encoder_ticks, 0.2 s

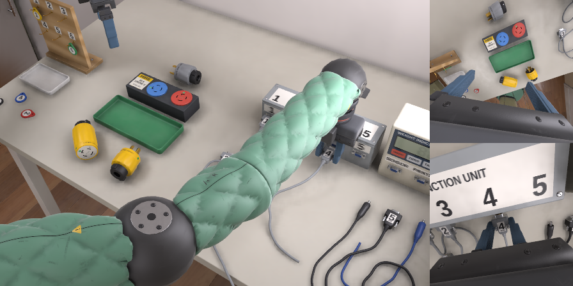R joints 81 10 -90 43 85 -83 -2, 1047 -59 848, -1 -1 -100, 58 -82 0, 31. L joints 85 60 -76 119 92 -100 59, 669 296 1068, 0 0 -100, 0 -100 0, 110. Torso joints 662. Camera 608 -632 1659, 20 64 -74, 94 -35 -5
2975,2165,1027,2541,3013,1103,2026,31,3017,2733,1187,3404,3099,911,2717,110,662

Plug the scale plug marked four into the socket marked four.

2975,2160,1028,2532,3013,1103,2021,0,3017,2733,1187,3404,3099,912,2717,110,662
